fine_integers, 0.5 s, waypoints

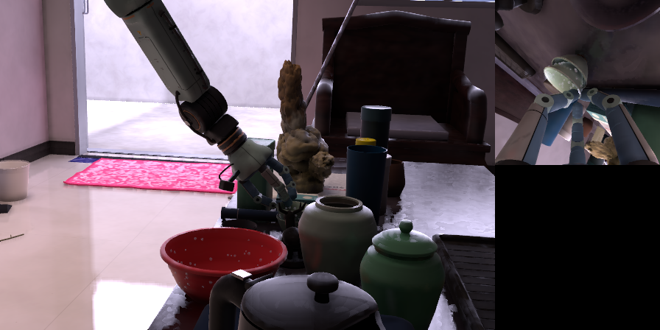R 222 713 65, 41 54 -73, -90 35 -24, 9, tips 0 -6 145, 6 7 146, -20 12 147. Camera 1112 -51 408, -78 58 -22, 59 81 3
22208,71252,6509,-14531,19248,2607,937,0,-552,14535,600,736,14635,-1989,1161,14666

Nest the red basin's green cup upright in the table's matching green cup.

22234,71295,5890,-14517,19232,2615,0,0,122,14153,-169,-130,14083,-1994,1115,14690
